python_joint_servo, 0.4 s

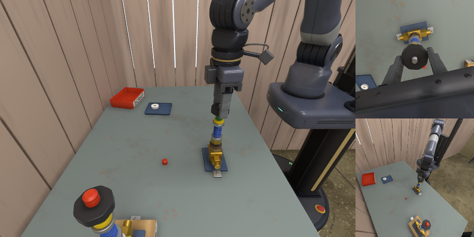R joints -36 39 72 0 69 -150, 470 302 198, 0 0 -100, -11 99 0, 49. Torso joints 517. Base. Camera 567 711 444, 4 -83 -56, -100 -2 -3
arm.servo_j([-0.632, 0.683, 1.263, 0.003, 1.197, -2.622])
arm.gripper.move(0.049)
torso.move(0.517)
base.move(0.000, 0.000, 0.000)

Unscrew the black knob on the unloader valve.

arm.servo_j([-0.634, 0.684, 1.263, 0.002, 1.199, -2.725])
arm.gripper.move(0.039)
